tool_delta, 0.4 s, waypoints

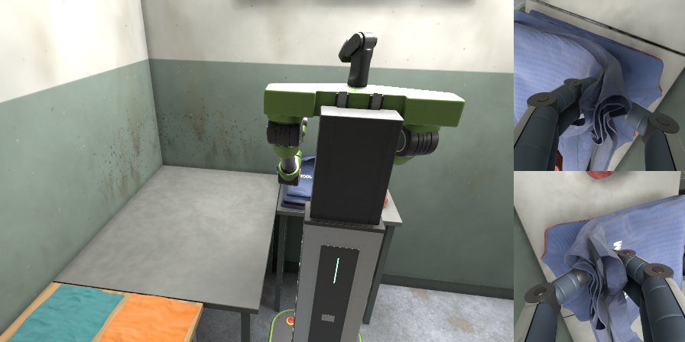R 421 750 1613, -3 97 -23, -21 -23 -95, 2, tips 0 -9 145, 12 10 147, -12 11 148. L 226 760 1625, -3 97 -23, -8 23 97, 4, tips 0 11 144, 12 -10 148, -12 -10 147. Base. Camera 1760, 1 46 89, 100 -2 0

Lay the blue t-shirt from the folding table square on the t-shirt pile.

R497476533495500500498t500531480i500474486m500472485 L497524529505501500496t500471483i500527485m500527486 B500500500
